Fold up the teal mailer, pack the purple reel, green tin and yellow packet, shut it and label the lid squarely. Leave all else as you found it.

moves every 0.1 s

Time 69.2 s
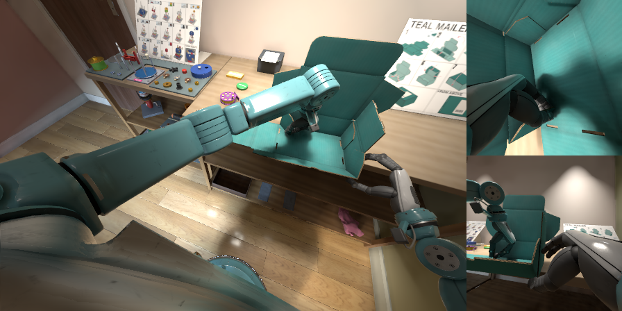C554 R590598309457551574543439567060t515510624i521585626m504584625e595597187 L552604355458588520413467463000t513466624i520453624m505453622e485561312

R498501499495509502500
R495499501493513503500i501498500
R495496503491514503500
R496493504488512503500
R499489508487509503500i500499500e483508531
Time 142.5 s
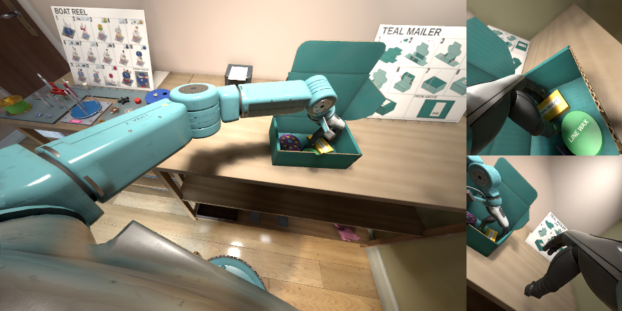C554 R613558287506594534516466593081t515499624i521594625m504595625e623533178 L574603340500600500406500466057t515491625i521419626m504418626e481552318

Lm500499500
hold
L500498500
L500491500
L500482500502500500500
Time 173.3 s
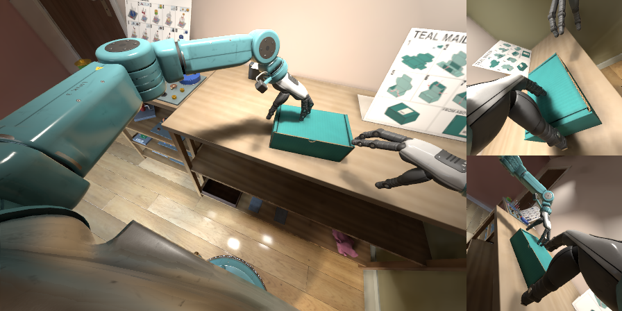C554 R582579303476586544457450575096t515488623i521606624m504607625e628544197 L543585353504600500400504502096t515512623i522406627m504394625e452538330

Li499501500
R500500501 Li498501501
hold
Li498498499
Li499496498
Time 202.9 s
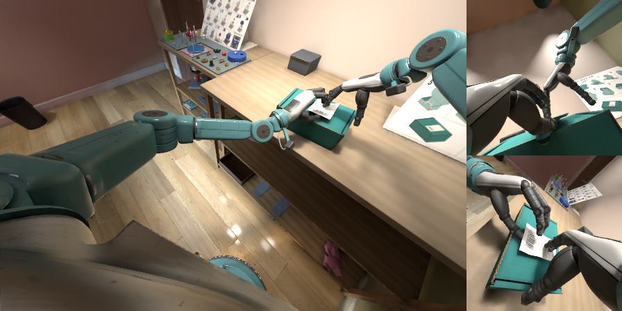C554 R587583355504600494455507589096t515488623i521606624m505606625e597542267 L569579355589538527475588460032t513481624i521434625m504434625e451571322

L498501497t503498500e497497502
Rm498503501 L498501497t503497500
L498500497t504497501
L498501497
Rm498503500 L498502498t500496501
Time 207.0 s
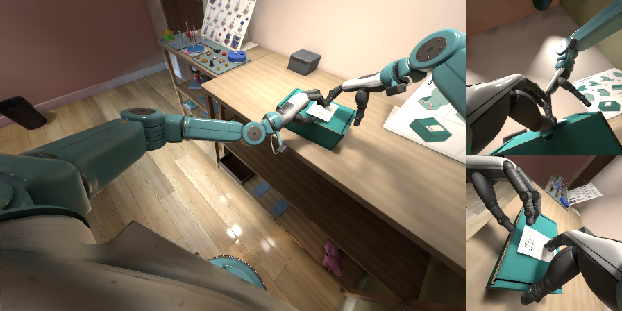C554 R587583355504600494455507589096t515488623i521606624m504607625e597542268 L562578350588540527473588460037t515479625i521427625m504427625e444570323

R500495497 L467486514504503510500i500494500m500494500
R495491494497501499500 L462483521505504512500
R490488489m500499500 L460481522505504512500
R486491485 L460481522506504512500
R485496484m501499499 L461482523506504513500
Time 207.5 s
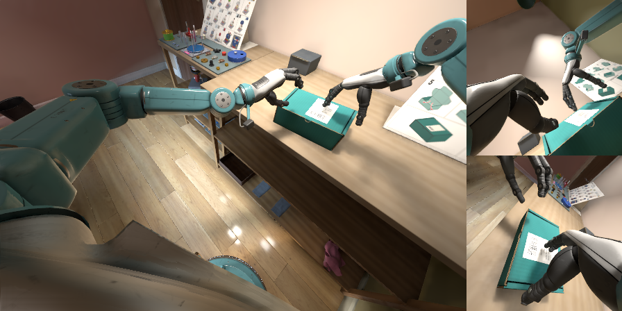C554 R584579350505599491455510589096t515488623i521606624m503607626e601541264 L543570360580554526454584470044t515483625i521423625m504423625e424554326

R485501484 L461483524505504513500
R487505484 L463483522505503512500
R491509488 L476490514503502508500
R495511494
R498512498 L500501501
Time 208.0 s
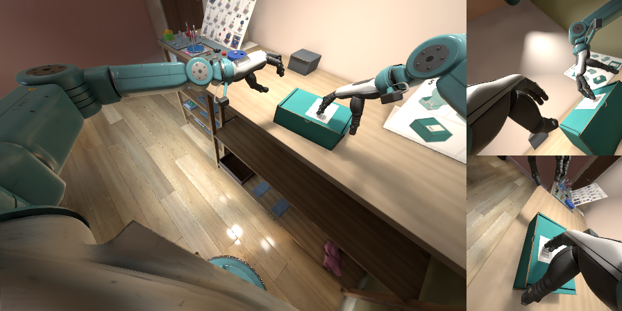C554 R578582344505599491456510589096t515488623i521606624m504607625e606544260 L528564368572565526439576478044t515483625i521423625m504423625e414546323

R500512499
R500508500
R500507500m500500501
hold
hold
hold
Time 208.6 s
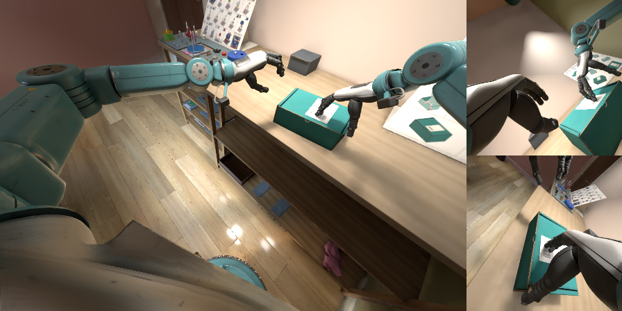C554 R578583344504600493456508589096t515488623i521606624m504606625e606546259 L528564368572565527439576478044t515483625i521423625m504423625e414546324

R502499498m501501501
R503490496498501500500
R508483489499503500500e510489491
R514479480501504500500e518489481
R521479472502505501500e523493473
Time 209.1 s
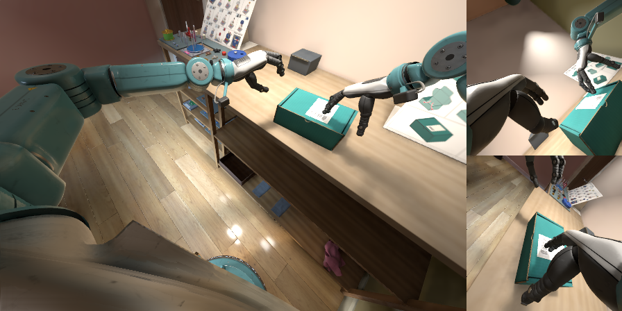C554 R581578339504600493459508591096t515488623i521606624m505607626e611542254 L528564368572564526440576478044t515483625i521423625m504423625e414546323

R523480469503506502500e525495466
R524481468503506502500m499500499
R524480467503506501500
R524480467503506501500
R522481470503506502500
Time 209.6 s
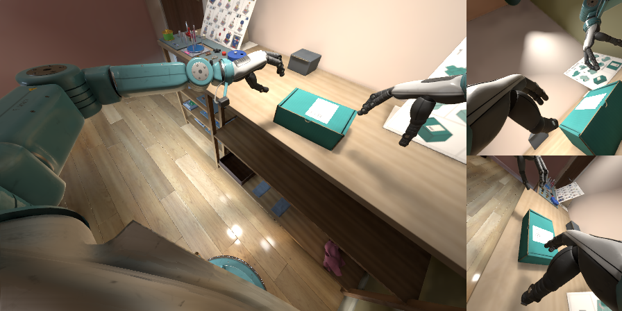C554 R593567322501600499469501595096t515488623i521606624m504607625e622540235 L528564368572564526440576478044t515483625i521423625m504423625e414546324

R514489481
R505496493
hold
hold
hold
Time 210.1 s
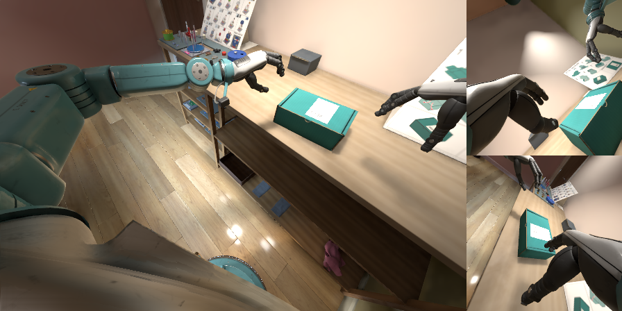C554 R597564317500600500472500596096t515488623i521606624m504607625e625540230 L528564368572565526440576477044t515483625i521423625m504423625e414546324

hold
hold
hold
hold
hold
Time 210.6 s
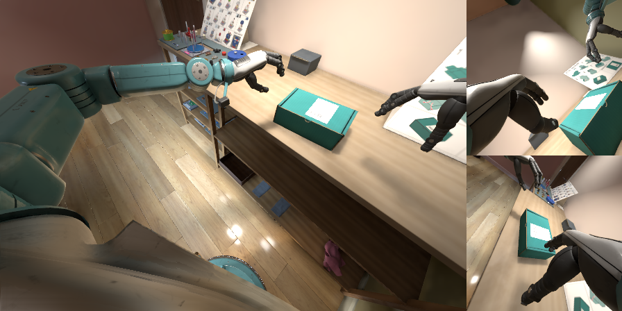C554 R597564317500600500472500596096t515488623i521606624m504607625e625539230 L528564368572565526440576478044t515483625i521423625m504423625e414546324

hold
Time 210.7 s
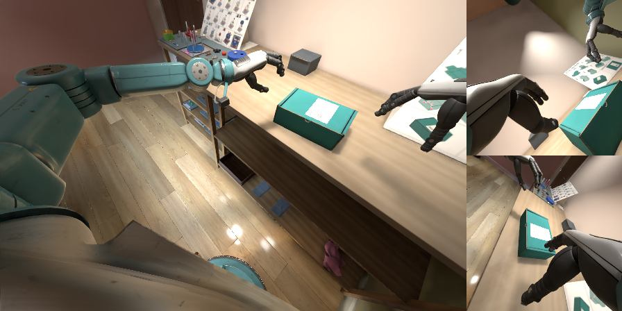C554 R597564317500600500472500596096t515488623i521606624m504607625e625539230 L528564368572565526440576478044t515483625i521423625m504423625e414546324

hold
hold
hold
hold
hold
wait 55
done
